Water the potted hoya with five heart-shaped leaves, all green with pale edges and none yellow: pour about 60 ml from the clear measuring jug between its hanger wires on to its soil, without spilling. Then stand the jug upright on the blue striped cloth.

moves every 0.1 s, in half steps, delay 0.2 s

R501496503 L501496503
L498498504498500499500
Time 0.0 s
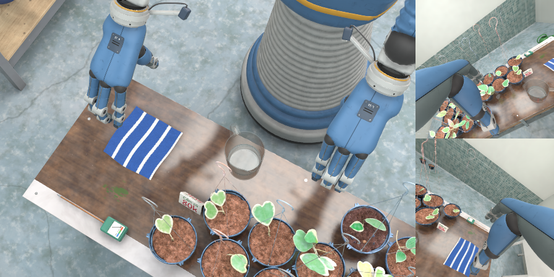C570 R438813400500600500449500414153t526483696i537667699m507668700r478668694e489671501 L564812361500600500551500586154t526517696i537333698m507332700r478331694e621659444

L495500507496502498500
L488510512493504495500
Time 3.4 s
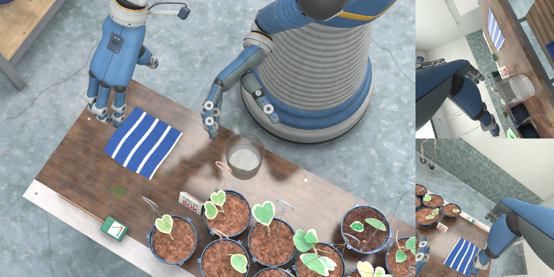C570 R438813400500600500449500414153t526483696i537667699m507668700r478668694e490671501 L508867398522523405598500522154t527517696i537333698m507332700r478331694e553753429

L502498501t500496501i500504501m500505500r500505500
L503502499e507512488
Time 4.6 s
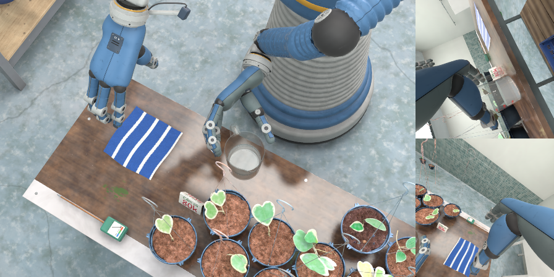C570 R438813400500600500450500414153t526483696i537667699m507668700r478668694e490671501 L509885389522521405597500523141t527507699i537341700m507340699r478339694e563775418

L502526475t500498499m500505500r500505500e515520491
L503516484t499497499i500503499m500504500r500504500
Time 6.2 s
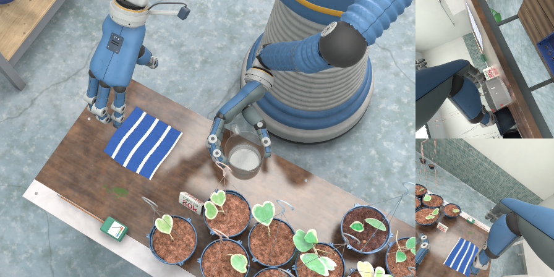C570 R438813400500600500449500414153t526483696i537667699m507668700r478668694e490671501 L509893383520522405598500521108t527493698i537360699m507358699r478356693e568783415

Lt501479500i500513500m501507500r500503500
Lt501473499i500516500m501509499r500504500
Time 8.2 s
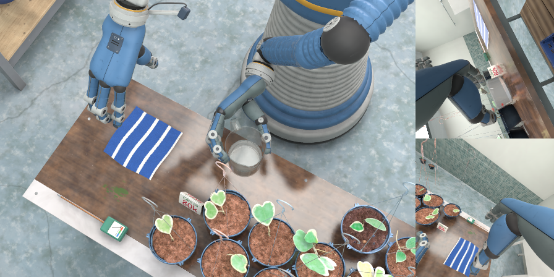C570 R438813400500600500449500414153t526483696i537667699m507668700r478668694e490671501 L509884383521523405598499521104t529490698i537362700m507360699r478359693e568775413

L547458473526504509500
L557450464534506513500
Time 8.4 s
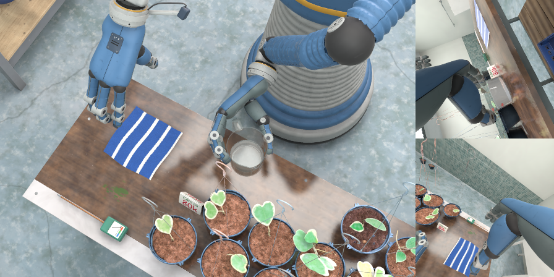C570 R438813400500600500450500414153t526483696i537667699m507668700r478668694e490671501 L511883382520527406598498520104t528490698i537362700m507360699r478359693e569771410

L567440457538506512500
L574438456543506512500e646384416
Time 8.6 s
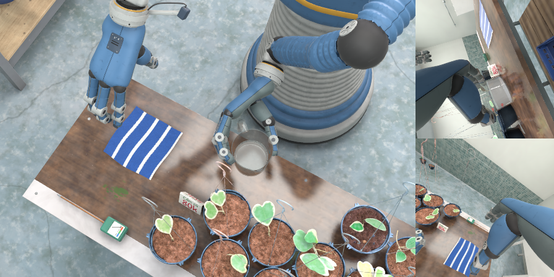C570 R438813400500600500450500414153t526483696i537667699m507668700r478668694e489671501 L515880380517535408598499518104t528490698i537362700m507360699r478359693e575766405

L577436455543506512500
L577438453545506513500
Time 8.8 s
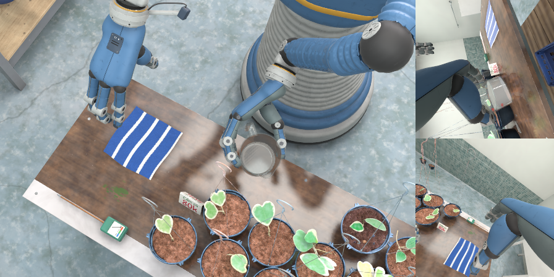C570 R438813400500600500450500414153t526483696i537667699m507668700r478668694e489670501 L520877376513546412599501515104t528490698i537362700m507360699r478358693e584756398

L578442447541506511500
L580448441539506511500e687418467
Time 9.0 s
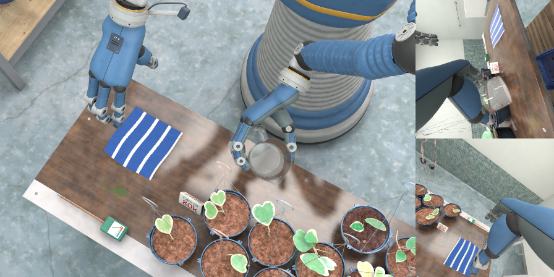C570 R438813400500600500450500414153t526483696i537667699m507668700r478668694e489671501 L526872373509558419599502512104t527491698i537362700m507360699r478358693e598746391

L584456434534508508500e684440479
L587464427530508507500e679458490
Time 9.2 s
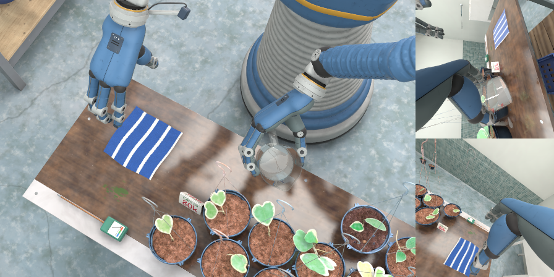C570 R438813400500600500450500414153t526483696i537667699m507668700r478668694e489671501 L533868368505567426599504510104t527491698i537362700m507360699r478358693e614736386

L586472420525508507500
L584480414522506505500
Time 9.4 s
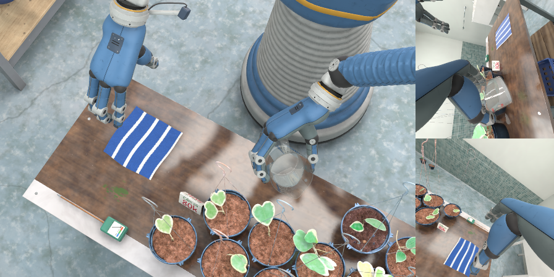C570 R438813400500600500450500414153t526483696i537667699m507668700r478668694e489671501 L540866363501575433600505508104t527491698i537362700m507360699r478358693e630730384

L574486417520506504500
L561490420518504504500
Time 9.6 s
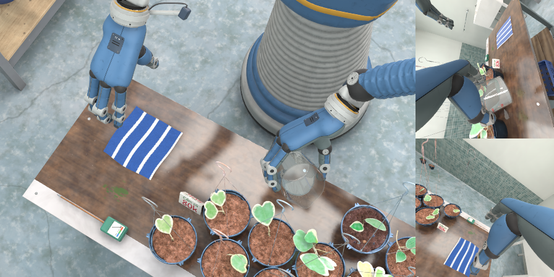C570 R438813400500600500450500414153t526483696i537667699m507668700r478668694e489670501 L547864356498579439600507505104t527491698i537362700m507360699r478358693e645726384

L543492427518502504500
L528494436516498503500
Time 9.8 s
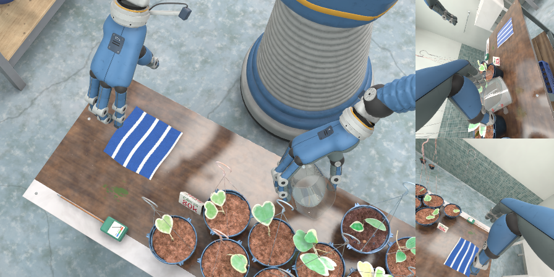C570 R438813400500600500450500414153t526483696i537667699m507668700r478668694e489671501 L553864349495583444600507503104t526491698i537363700m507360699r478358693e657725385

L514494447513498501500
L509496460510498502500
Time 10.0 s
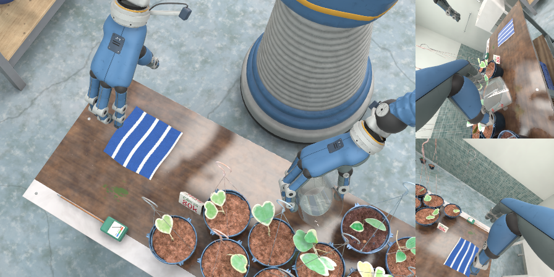C570 R438813400500600500450500414153t526483696i537667699m507668700r478668694e489671501 L557864343494586449600508502104t526491698i537363700m507360699r478358693e665726386

L506496476
L505494489502498501500
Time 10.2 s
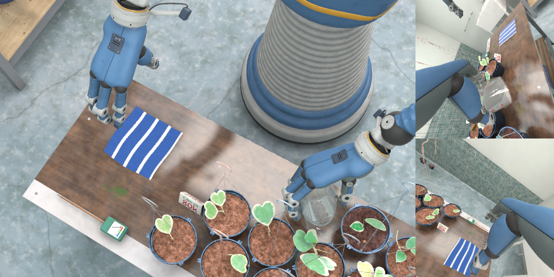C570 R438813400500600500450500414153t526483696i537667699m507668700r478668694e489671501 L558865338494588453600508503104t526491698i537363700m507360699r478358693e667726386

L502492496
L499492502500498500500
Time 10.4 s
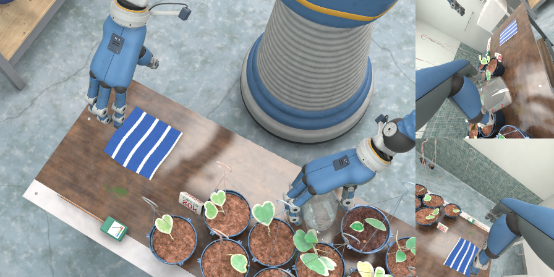C570 R438813400500600500450500414153t526483696i537667699m507668700r478668694e489670501 L558865336494589455600509503104t526491698i537363700m507360699r478358693e668727386

hold
hold
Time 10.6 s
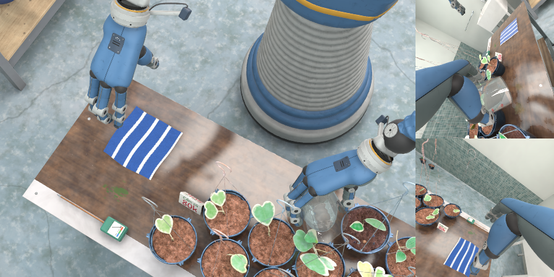C570 R438813400500600500450500414153t526483696i537667699m507668700r478668694e489670501 L559865335494589455600509503104t526491698i537363700m507360699r478358693e668727386

hold
hold
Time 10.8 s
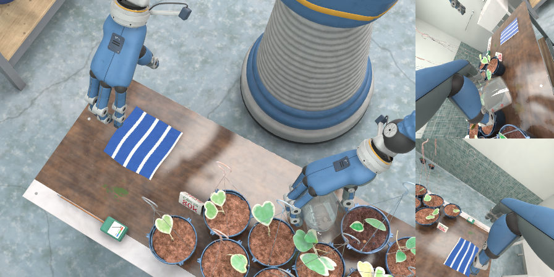C570 R438813400500600500449500414153t526483696i537667699m507668700r478668694e489670501 L558865335494589455600509504104t526491698i537363700m507360699r478358693e668727386

hold
L499490506
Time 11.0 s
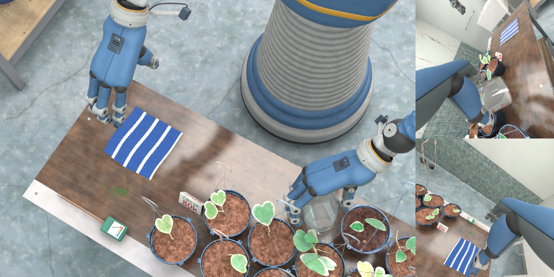C570 R438813400500600500449500414153t526483696i537667699m507668700r478668694e489670501 L558865335494589455600509504104t526491698i537363700m507360699r478358693e668727386

hold
L499490506
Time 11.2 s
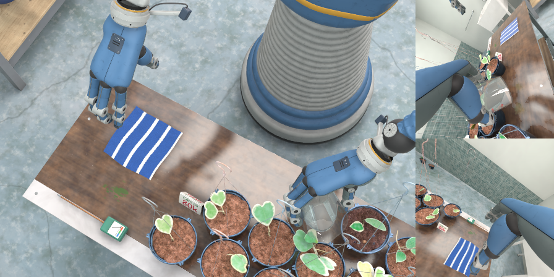C570 R438813400500600500449500414153t526483696i537667699m507668700r478668694e489670501 L558865335494589455600509504104t526491698i537363700m507360699r478358693e668727386

hold
hold
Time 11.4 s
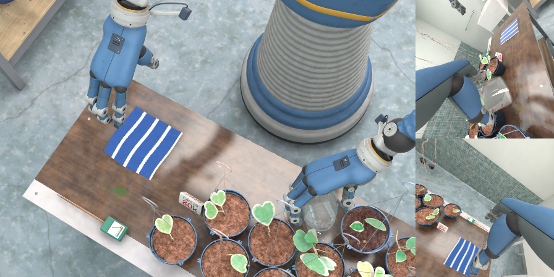C570 R438813400500600500450500414153t526483696i537667699m507668700r478668694e489670501 L558864336494589455600509504104t526491698i537363700m507360699r478358693e668727386

hold
hold
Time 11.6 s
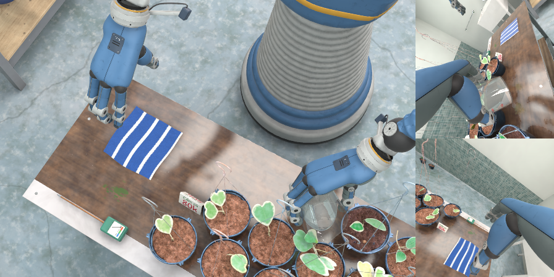C570 R438813400500600500449500414153t526483696i537667699m507668700r478668694e489670501 L558864336494589455600509504104t526491698i537363700m507360699r478358693e668727386

hold
hold
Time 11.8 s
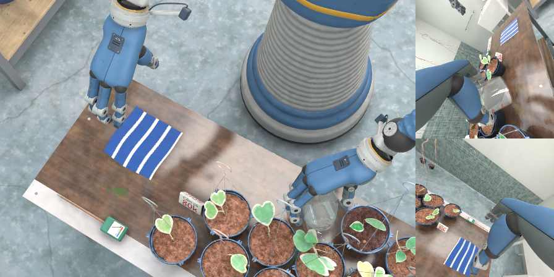C570 R438813400500600500449500414153t526483696i537667699m507668700r478668694e489670501 L558864336494589455600509504104t526491698i537363700m507360699r478358693e668727386

hold
L501490503502500501500
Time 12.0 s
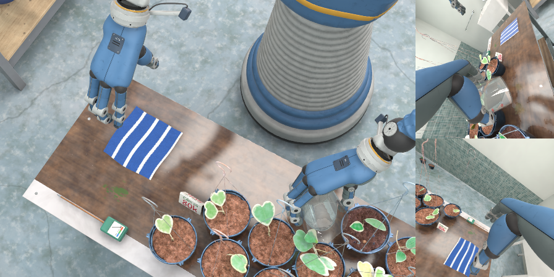C570 R438813400500600500449500414153t526483696i537667699m507668700r478668694e489670501 L558864336494589455600509504104t526491698i537363700m507360699r478358693e668727386

L501490503505500504500
L501486503509500504500
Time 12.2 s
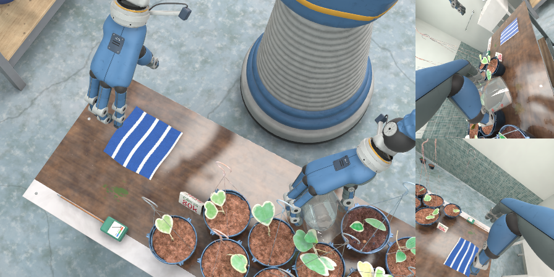C570 R438813400500600500449500414153t526483696i537667699m507668700r478668694e489670501 L558864336494589455600509504104t526491698i537363700m507360699r478358693e668727386

L501482503514500504500
L497476501518498504500
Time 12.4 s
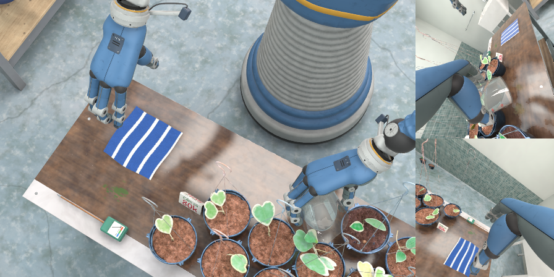C570 R438813400500600500450500414153t526483696i537667699m507668700r478668694e489670501 L558864336493589456599510504104t526491698i537363700m507360699r478358693e669727386

L498474499521498503500
L498476499519498502500
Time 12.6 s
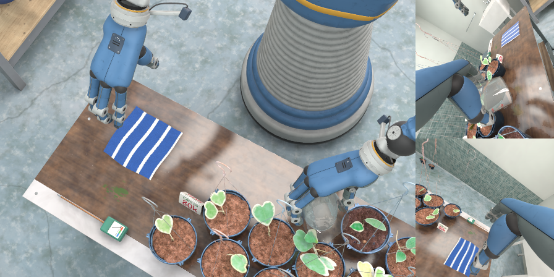C570 R438813400500600500450500414153t526483696i537667699m507668700r478668694e489670501 L559863336492591460599511504104t526491698i537363700m507360699r478358693e670727387

L499478502514498502500
L499484502510498502500
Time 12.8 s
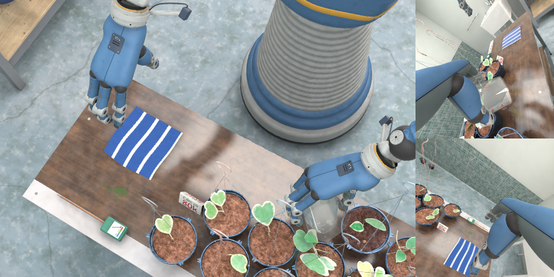C570 R438813400500600500449500414153t526483696i537667699m507668700r478668694e489670501 L558862336491594466599511506104t526491698i537363700m507360699r478358693e670726387

hold
L499490502
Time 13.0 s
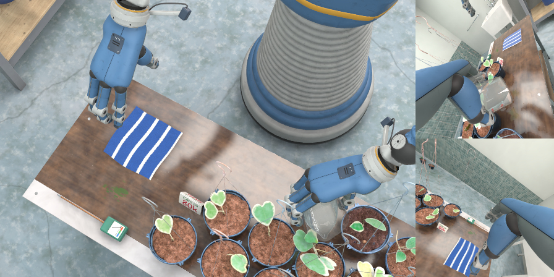C570 R438813400500600500449500414153t526483696i537667699m507668700r478668694e489670501 L558861336491595470599512506104t526491698i537363700m507360699r478358693e670725387

L501492503502500501500
hold
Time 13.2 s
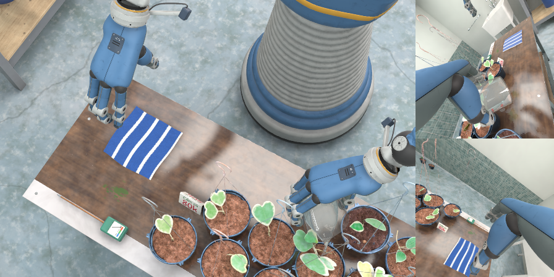C570 R438813400500600500450500414153t526483696i537667699m507668700r478668694e489670501 L558860336490595471599512507104t526491698i537363700m507360699r478358693e670725387

L501492503
L499490502503500499500
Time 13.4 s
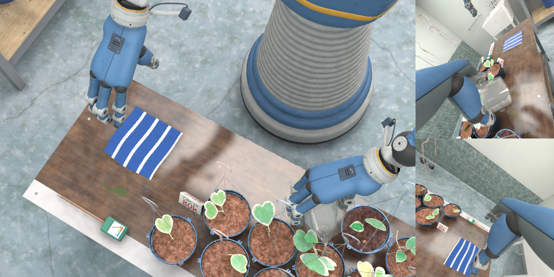C570 R438813400500600500450500414153t526483696i537667699m507668700r478668694e489670501 L558860336490595472599512507104t526491698i537363700m507360699r478358693e670725387

hold
hold
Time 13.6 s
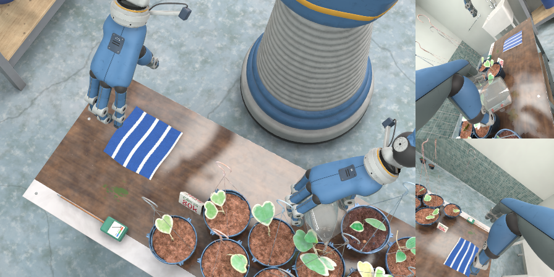C570 R438813400500600500449500414153t526483696i537667699m507668700r478668694e489670501 L558860336490596472599512507104t526491698i537363700m507360699r478358693e671725387

L500492504502500501500
hold
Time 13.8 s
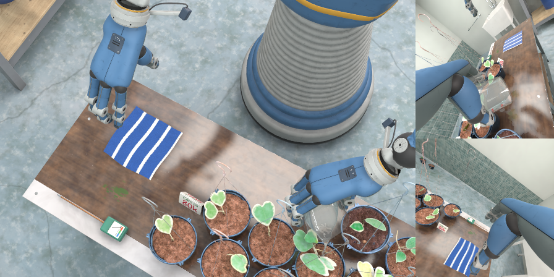C570 R438813400500600500449500414153t526483696i537667699m507668700r478668694e489670501 L558860336490596473599512507104t526491698i537363700m507360699r478358693e670725387

L501492503502500501500t500471499i499516499m501508499
hold
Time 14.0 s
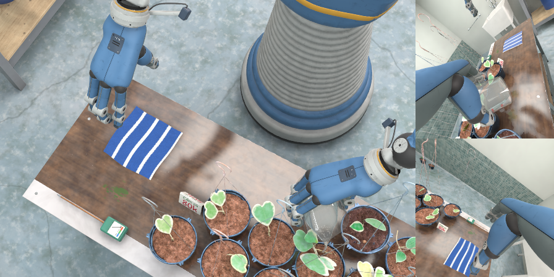C570 R438813400500600500449500414153t526483696i537667699m507668700r478668694e489670501 L558860336490596473599512507104t526491698i537363700m507360699r478358693e670725387

L499492502
L498494504
